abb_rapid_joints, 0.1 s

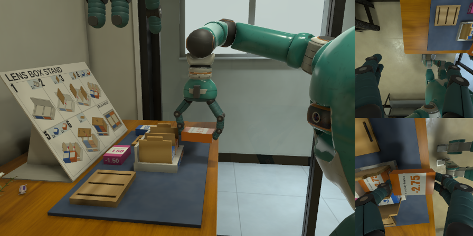R joints 129 56 -84 116 101 -82 -89, 435 -60 840, 1 0 -100, -100 7 -1, 80, tips 0 -51 145, 12 46 147, -12 46 146. L joints 164 90 -98 91 -61 115 -52, 454 340 1102, 0 0 -100, 0 -100 0, 126, tips 0 75 145, 12 -74 147, -12 -74 147. Torso joints 329. Base. Camera 334 663 1070, 21 -94 -25, -98 -22 -1
T_ROB_R: MoveAbsJ [128.6,55.8,-84.4,115.9,101.2,-82.2,-88.7], vmax, fine, tool0;
T_ROB_R: g_MoveTo 79.9;
T_ROB_R: Set_thumb [0.0,-50.8,145.4];
T_ROB_R: Set_index [11.5,46.3,146.7];
T_ROB_R: Set_middle [-11.5,46.1,146.5];
T_ROB_L: MoveAbsJ [164.1,89.7,-98.2,91.0,-60.7,115.0,-52.1], vmax, fine, tool0;
T_ROB_L: g_MoveTo 126.1;
T_ROB_L: Set_thumb [0.0,75.1,145.4];
T_ROB_L: Set_index [11.5,-74.1,146.5];
T_ROB_L: Set_middle [-11.5,-74.1,146.5];
Set_torso [328.6];
Set_base [0.0,0.0,0.0];

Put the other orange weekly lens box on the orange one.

T_ROB_R: MoveAbsJ [128.2,55.4,-84.5,114.2,101.1,-82.4,-89.9], vmax, fine, tool0;
T_ROB_R: g_MoveTo 65.2;
T_ROB_R: Set_thumb [0.0,-41.6,145.4];
T_ROB_R: Set_index [11.5,39.1,146.6];
T_ROB_R: Set_middle [-11.5,39.0,146.3];
T_ROB_L: MoveAbsJ [164.0,89.7,-98.2,91.0,-60.7,115.0,-52.1], vmax, fine, tool0;
